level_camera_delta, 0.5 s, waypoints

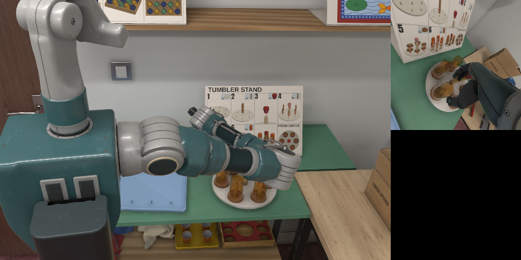R 135 820 1039, 2 100 -2, 86 0 51, 53, tips 15 12 124, 24 80 125, 6 81 126, -10 42 58, -22 41 52. Base. Camera 1867, 2 56 83, 100 -4 0

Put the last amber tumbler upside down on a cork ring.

R580445484500504500508t500496500i500505500m500504500r500499507l500499506 B500500500
